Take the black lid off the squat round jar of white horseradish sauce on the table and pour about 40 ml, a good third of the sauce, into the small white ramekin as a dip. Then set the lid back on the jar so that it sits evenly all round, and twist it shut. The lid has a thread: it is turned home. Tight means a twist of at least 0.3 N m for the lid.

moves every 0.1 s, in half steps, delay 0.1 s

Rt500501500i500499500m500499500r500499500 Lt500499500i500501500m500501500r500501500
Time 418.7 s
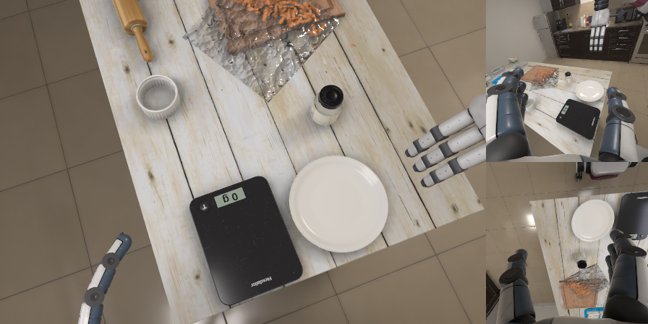C571 R575630302500600500406500465126t500425645i523574647m500574647r477574647e633608262 L478610252558524578573528437126t500576645i523426647m500426647r477426647e390634163

R498502505t500509500i500491500m500491500r500491500 L503504503t500491500i500509500m500509500r500509500
R492504512500502500500t500512500i500488500m500488500r500488500 L508510510500498500500t500488500i500512500m500512500r500512500
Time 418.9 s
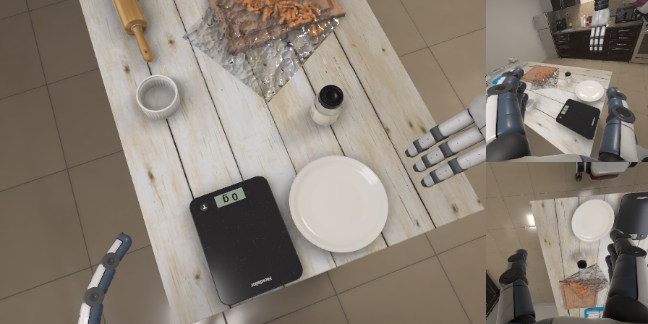C571 R575630302500600500406500465126t500425645i523573647m500573647r477573647e633608262 L478610252558523578573528437126t500575645i523427647m500427647r477427647e390634163

R482510526500504500500t500511500i500489500m500489500r500489500 L516520519497496499500t500489500i500511500m500511500r500511500
R471516541500508500500t500509499i500490499m500490499r500490499 L523532532495494498500t500491500i500504500m500504500r500504500
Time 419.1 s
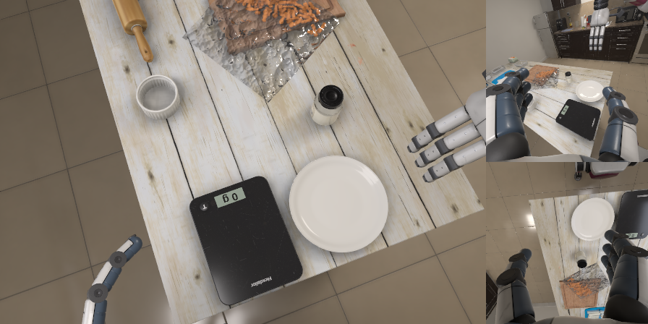C571 R574631304500600500406500466113t500434646i523564647m500564647r477564647e632608262 L479611253557524578573528438113t500567645i523436647m500436647r477436647e390634164

R460522556500510500500t500507499i500489499m500489499r500489499 L535548546495492498500i500504500m500504500r500504500
R448530572500514500500t500506500i500489500m500489500r500489500 L544560558494490496500t500501501i500502500m500502500r500502500
